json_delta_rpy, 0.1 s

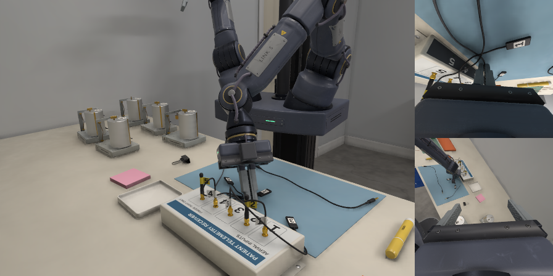R 388 -205 471, 68 43 -59, 71 -58 40, 110. L 616 258 24, 36 42 -84, -75 66 0, 3. Camera 1085 553 346, -72 -62 -32, -65 76 -4

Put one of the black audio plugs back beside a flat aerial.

{"left": {"position": {"x": -11.8, "y": 5.7, "z": 2.6}, "rotation": {"roll": 0.0, "pitch": 0.0, "yaw": 1.0}, "grip": 0.00}}
